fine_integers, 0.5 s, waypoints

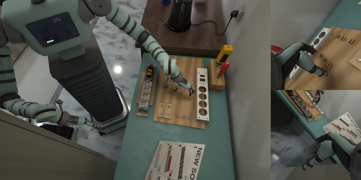R 439 -50 109, 0 0 -100, 47 88 0, 81, tips 13 -10 103, 18 89 104, 3 90 105. L 467 503 72, 1 -1 -100, -66 -75 0, 70, tips 12 2 104, 17 -81 106, 3 -81 105. Base. Camera 769 163 819, -50 12 -86, 38 92 -9
43858,-4990,10876,7620,30465,27,8060,1261,-1037,10329,1783,8900,10427,340,8964,10528,46743,50251,7171,29389,-11015,204,6982,1245,173,10449,1747,-8054,10568,319,-8083,10522,0,0,0

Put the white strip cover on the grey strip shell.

43865,-4971,10878,7617,30468,27,8060,1258,-1031,10331,1785,8896,10429,337,8960,10529,48829,62534,6651,30099,-9033,43,6986,1251,169,10451,1742,-8074,10565,323,-8103,10522,-2,3,4
